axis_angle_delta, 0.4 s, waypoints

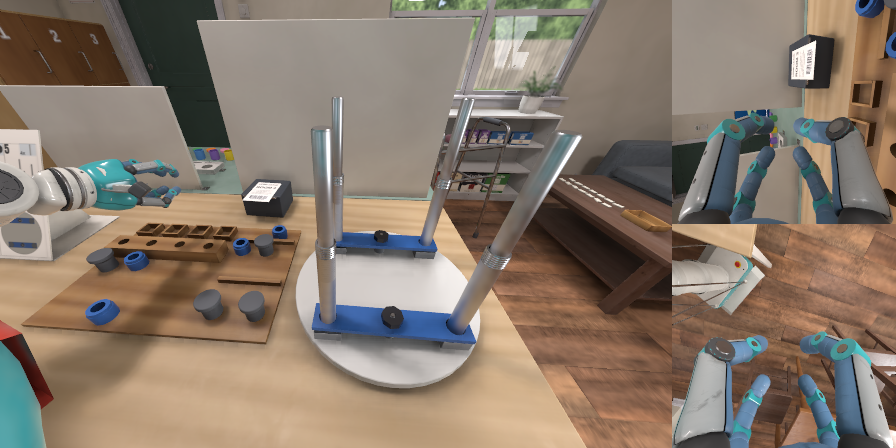R 296 -400 1186, 0 0 -100, 1 -100 0, 47, tips 0 -30 123, 29 0 123, 0 30 123, -30 0 123. L 323 553 975, 91 23 -35, -3 -80 -60, 31, tips 0 22 123, 22 0 123, 0 -22 124, -22 0 123. Base. Head 32 36. Camera 150 46 1172, 69 43 -59, 53 -85 0

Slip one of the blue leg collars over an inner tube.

right position: 0.0 0.0 0.0; gripper: 4.6; index: 0.0 0.0 0.0; middle: 0.0 0.0 0.0; ring: 0.0 0.0 0.0
left position: -12.5 5.1 -5.5; rotation: -0.17 0.66 0.73 29.4; gripper: 3.0; thumb: 0.0 0.0 0.0; index: 0.1 0.0 0.0; middle: 0.0 0.0 0.0; ring: 0.0 0.0 0.0
base: 0.0 0.0 0.0
